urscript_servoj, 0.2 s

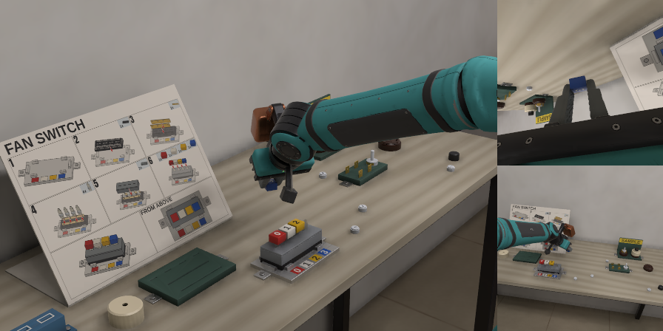R joints 16 -14 127 -34 29 47, 585 -215 95, 54 -44 -71, 63 77 0, 21. Camera -122 951 715, 50 -77 -39, -84 -54 -3
servoj([0.2810, -0.2525, 2.2220, -0.5934, 0.5140, 0.8264])
rq_move(206)

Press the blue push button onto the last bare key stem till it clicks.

servoj([0.1756, -0.2688, 2.2336, -0.8137, 0.7253, 1.2553])
rq_move(255)
